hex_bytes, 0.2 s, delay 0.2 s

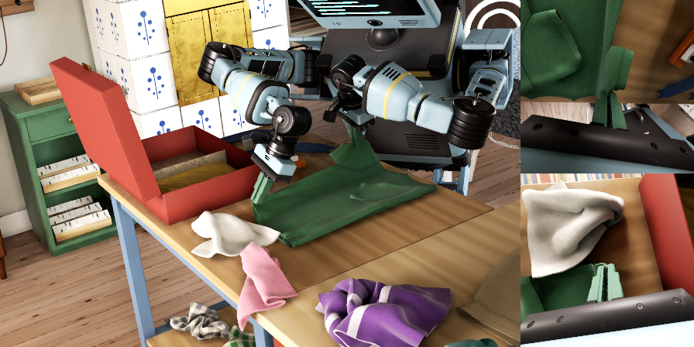R -89 732 1647, -48 88 -2, -48 -25 84, 5. L 171 680 1818, 6 95 31, -49 -24 84, 4. Base. Camera 791, -4 38 93, 99 11 0

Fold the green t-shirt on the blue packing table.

8077A97FD712812797F117F66D77F86F7804837FFF800800800
